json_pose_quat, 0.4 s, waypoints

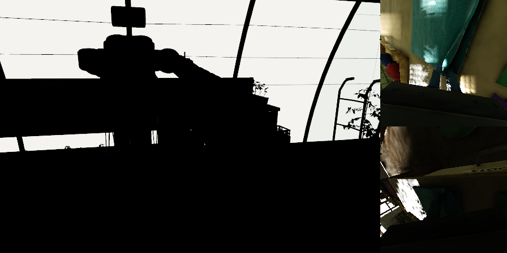R 537 273 827, 0 -64 -77, 0 77 -64, 15. L 807 273 828, -1 -64 -77, 0 77 -64, 15. Base. Camera 1862 -8 1282, -95 22 -23, 22 98 1
{"right": {"position": [0.537, 0.273, 0.827], "rotation": [0.001, -0.001, -0.940, 0.342], "gripper": 0.015}, "left": {"position": [0.807, 0.273, 0.828], "rotation": [0.003, -0.001, -0.940, 0.342], "gripper": 0.015}, "base": [0.000, 0.000, 0.000]}

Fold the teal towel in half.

{"right": {"position": [0.537, 0.313, 0.832], "rotation": [0.001, -0.001, -0.940, 0.341]}, "left": {"position": [0.806, 0.313, 0.832], "rotation": [0.003, -0.001, -0.940, 0.341]}}
